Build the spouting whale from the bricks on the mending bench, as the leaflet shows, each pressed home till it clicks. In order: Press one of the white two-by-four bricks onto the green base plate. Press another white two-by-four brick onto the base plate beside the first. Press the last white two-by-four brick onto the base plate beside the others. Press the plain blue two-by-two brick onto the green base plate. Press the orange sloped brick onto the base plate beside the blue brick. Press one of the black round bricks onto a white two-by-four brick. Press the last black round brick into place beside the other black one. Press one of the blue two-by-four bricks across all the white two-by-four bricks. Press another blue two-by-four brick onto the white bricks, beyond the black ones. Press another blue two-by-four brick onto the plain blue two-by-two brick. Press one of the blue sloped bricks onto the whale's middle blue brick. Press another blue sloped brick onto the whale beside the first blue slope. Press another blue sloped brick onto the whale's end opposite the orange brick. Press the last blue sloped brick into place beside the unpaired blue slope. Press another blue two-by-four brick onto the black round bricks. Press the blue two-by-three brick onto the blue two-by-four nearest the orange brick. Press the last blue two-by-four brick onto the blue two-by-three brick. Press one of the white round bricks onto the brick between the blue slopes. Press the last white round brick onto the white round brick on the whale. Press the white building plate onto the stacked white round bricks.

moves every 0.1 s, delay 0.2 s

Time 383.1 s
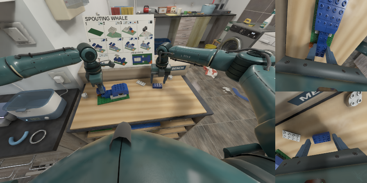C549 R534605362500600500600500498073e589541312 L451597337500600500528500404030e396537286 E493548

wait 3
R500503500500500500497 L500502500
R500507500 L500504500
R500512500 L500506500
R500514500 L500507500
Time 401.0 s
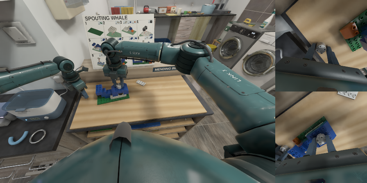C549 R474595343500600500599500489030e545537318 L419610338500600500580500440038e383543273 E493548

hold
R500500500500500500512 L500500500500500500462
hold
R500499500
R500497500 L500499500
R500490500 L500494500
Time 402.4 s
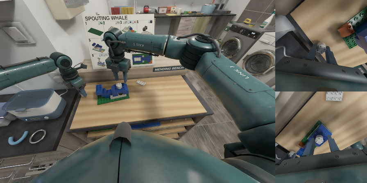C549 R479587347500600500594500465042e548533318 L419605338500600501580500440030e383541273 E493548

R522505517500536500500 L519470502500504500500e506486507
R521507516500536500500 L530467503500505500500
R521508517500536500500 L542466504500506500500
R521509516500536500500 L550471505499506500500
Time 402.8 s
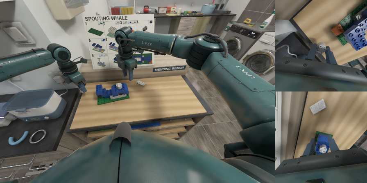C549 R489589355500600500559500419042e556534319 L425594338500600501577500436030e386535276 E493548

R521510516500536500500 L555477505499506500500
R520512515501536500500 L557484505500506500500e534488527
R519513515501535500500 L556489505500506500500
R518515514500533500500 L552494505500506500500
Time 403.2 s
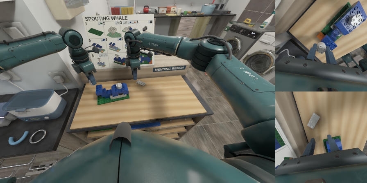C549 R497592361500600499517499401042e559535319 L443583340500600500572500430030e394532284 E493548

R516517513500530500500 L545499504500505499500
R512518509500526500500 L536505503500504499500
R508516506500522500500 L528507503501504500500
R504512503500516500500 L519509502501503500500
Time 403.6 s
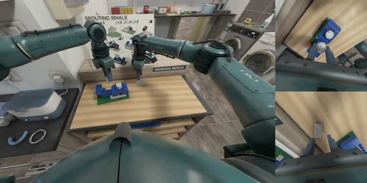C549 R505599367500600500465500406042e562539319 L467580343500600500565500424030e411529295 E493548

R502509501500510500500 L511510501
R500507500500505500500 L504510501
R500505500 L501509500
R500503500 L500507500
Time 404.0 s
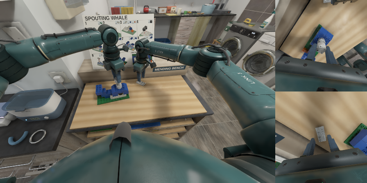C549 R506603369500600499447499415042e562541319 L474583343500600500563500422030e415531297 E493548

L499505500
hold
hold
hold
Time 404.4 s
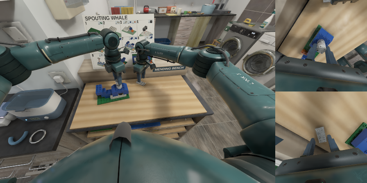C549 R507605369500600500445499416042e562542319 L474587344500600500563500422030e415532297 E493548

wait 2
R499503500500500500496 L500502500
R499507500 L500504500
R500512500 L500506499
R500514500 L500507499
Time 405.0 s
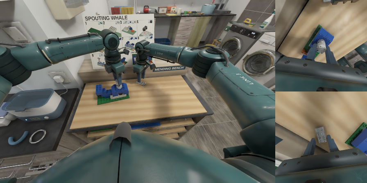C549 R506606369500600499446499416038e562543319 L474587344500600500563500422030e415533297 E493548

R500514500 L499511499499500501500e502500501
R500512500 L498514499e503503502
R500510501 L498514499
R500506501 L498511499
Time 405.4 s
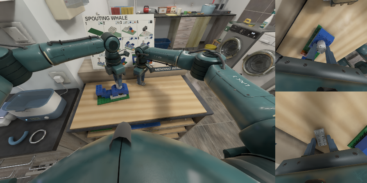C549 R506611369500600499446499416038e561545319 L474590344500600500563500422030e415533297 E493548

R500504501 L499506500
L500502500500500500500
R500501501 L500501500
hold
L500500501
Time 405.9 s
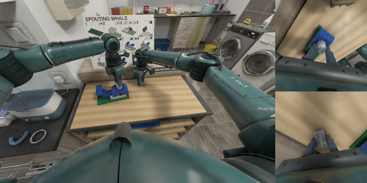C549 R506613369500600500446499416038e561546319 L474590343500600500563500422030e415534297 E493548

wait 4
L501500501
hold
hold
hold
R500500501500500500462 L500500501500500500540
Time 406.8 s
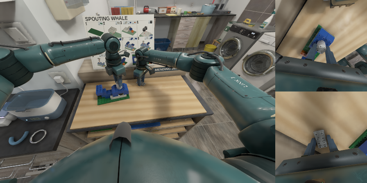C549 R506613369500600499445499416038e561546319 L474590344500600500563500422030e415534297 E493548

hold
L500499500
L499498499
L497495495
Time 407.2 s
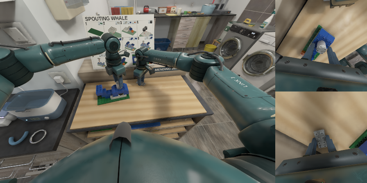C549 R506613369500600499445499416031e561546318 L474590344500600500563500422047e415534297 E493548

R500499500 L493493490
R500494500 L487493480
R499487500500499500500 L481495471
R497477498500495500500 L475497461
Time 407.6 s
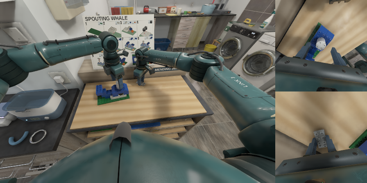C549 R506613369500600499446499416031e561546318 L472588341500600501563501422070e413533296 E493548

R494470495500489500500 L472499455e460498474
R487464489500485500500 L470502452e460498470
R479462483500482500500 L470505451e461501467
R473465479500481500500 L472509454e465505467
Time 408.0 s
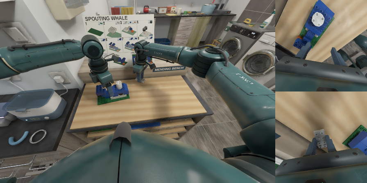C549 R505603367500600500455500411031e562542319 L462587324500600501563501422070e399532288 E493548

R470468477500481500500 L474512458e470506468
R468472475500481499500 L480514468e478505474
R466476474500481500500e479483499 L486514478
R466480473500481500500e479485498 L492512487
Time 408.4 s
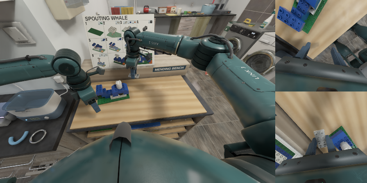C549 R492587357500600500484500401031e557533319 L450591304500600501563501422070e382533272 E493548

R469485475500481500500e480491498 L496509494
R473492478499481500500 L499506498
R477497483499482500500
R484503488500485500500
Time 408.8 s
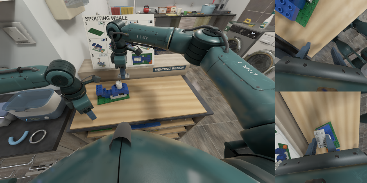C549 R479580346500600500512500401031e548529318 L448595300500600500563500422070e380535269 E493548

R491507493500489500500
R497510497
R499510499 L500500500
R500508500
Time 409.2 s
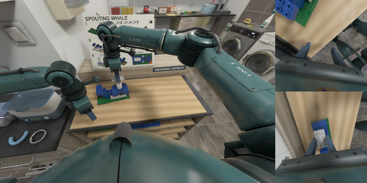C549 R474582343501600500528500404031e545529317 L448595300500600500563500422070e380535269 E493548

R500505501
hold
hold
hold
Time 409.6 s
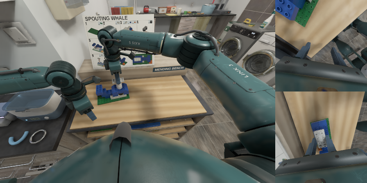C549 R474585343501600500527500404031e545531318 L448595300500600500563500422070e380535269 E493548

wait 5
R500502500500499500500
R501504500
R501506500
R500507500
R501510499
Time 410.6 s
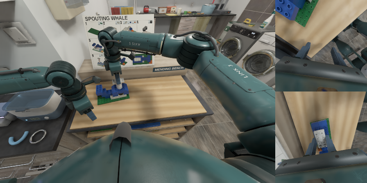C549 R474586343501600500528500404031e545532318 L448595300500600500563500422070e380535269 E493548

R502513499500500499500
R502514499
R501511500
R500506500499500499500
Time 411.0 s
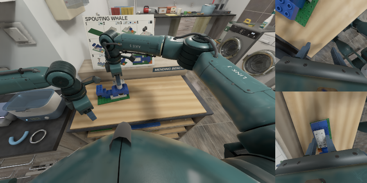C549 R474588343500600500528500404031e545533318 L448595300500600500563500422070e380535269 E493548

R500502500500500500500
R500500500
hold
hold
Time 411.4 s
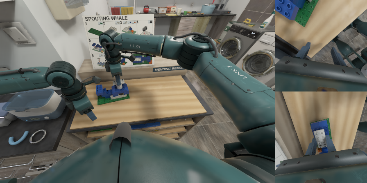C549 R474588343500600500528500404031e545533318 L448595300500600500563500422070e380535269 E493548

R499500500500500500540
R499499500500500500540
R500499500500500500540
R501498500500500500540
R506497499500500500540
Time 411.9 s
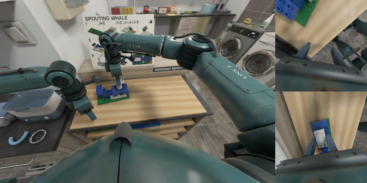C549 R474588343500600500528500404041e545533318 L448595300500600500563500422070e380535269 E493548

R512495498500500500540
R522493497500500500540
R531490496500500500533
R540486494
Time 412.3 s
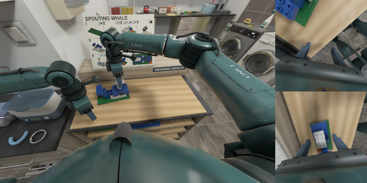C549 R478586342500600500528500404082e550532318 L448595300500600500563500422070e380535269 E493548

R546484493
R546485493
R543486494499500500500
R535489495
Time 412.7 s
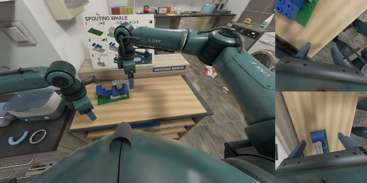C549 R492581340500600500528500404110e564529318 L448595300500600500563500422070e380535269 E493548

R527492496
R518495497
R510496498
R505498499
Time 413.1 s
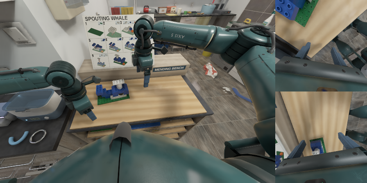C549 R508576338500600500528500404110e580528315 L448595300500600500563500422070e380535269 E493548

hold
hold
hold
hold
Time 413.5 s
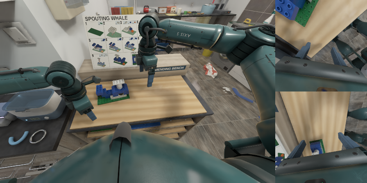C549 R510575337500600500529500404110e582527315 L448595300500600500563500422070e380535269 E493548

hold
hold
hold
hold
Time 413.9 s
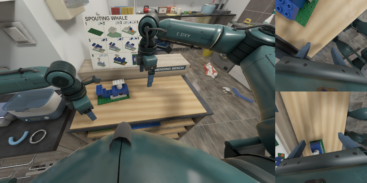C549 R510575337500600499528499404110e582527315 L448595300500600500563500422070e380535269 E493548

hold
hold
hold
hold
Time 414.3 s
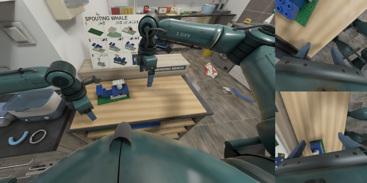C549 R510575337500600499528499404110e582527315 L448595300500600500563500422070e380535269 E493548

done
